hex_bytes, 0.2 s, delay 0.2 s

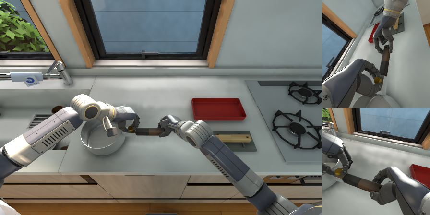R 1 608 369, -50 87 1, 0 0 100, 22, tips 15 29 125, 23 66 125, 6 66 125, -10 43 56, -22 42 51. L -132 581 367, -1 100 0, -79 0 -61, 16, tips 15 -32 124, 24 -62 125, 7 -64 125, -10 -42 57, -21 -41 52. Base. Camera 671, 0 77 64, 100 0 0

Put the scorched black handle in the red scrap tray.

800800800800800800EC08008008008008008008008008008008008008008008008077FC7FE7F97F830FFD5800800800800800800800800800800800800800800800800800800
